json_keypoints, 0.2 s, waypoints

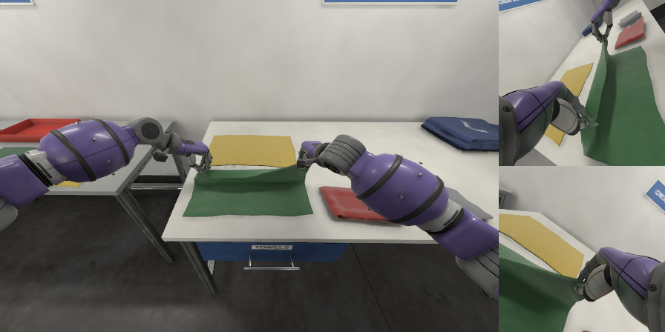R 630 -187 914, 28 0 -96, 96 0 28, 1, tips 19 42 123, 20 58 125, 4 57 124, -12 54 122. L 625 164 897, 6 -7 -100, -61 79 -9, 0, tips 16 -42 123, 20 -57 126, 4 -56 125, -13 -51 121. Base. Head 0 40. Camera 182 0 1288, 76 0 -65, 0 -100 0
{"right": {"points": [596.1, -186.9, 1029.3, 620.0, -187.1, 911.2, 639.8, -187.2, 917.0], "thumb": [18.7, 42.0, 122.5], "index": [20.3, 58.0, 124.7], "middle": [4.0, 57.3, 124.4], "ring": [-12.4, 54.0, 121.7]}, "left": {"points": [618.1, 171.9, 1016.3, 619.0, 171.8, 895.9, 631.2, 156.0, 897.7], "thumb": [15.5, -42.0, 122.8], "index": [20.4, -57.1, 125.8], "middle": [4.1, -56.2, 125.2], "ring": [-12.6, -50.6, 121.4]}, "base": [0.0, 0.0, 0.000], "head": [0.001, 0.701]}

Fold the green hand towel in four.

{"right": {"points": [571.2, -188.0, 1016.1, 604.7, -188.4, 900.4, 623.4, -188.4, 907.6], "thumb": [18.6, 63.7, 112.1], "index": [20.3, 41.9, 118.7], "middle": [4.2, 51.9, 122.0]}, "left": {"points": [600.8, 174.4, 1009.6, 601.5, 173.3, 889.2, 612.6, 156.8, 891.1], "thumb": [17.1, -56.5, 116.5], "index": [20.2, -44.8, 121.2], "middle": [4.6, -50.5, 122.6]}, "base": [0.0, -0.1, 0.000]}
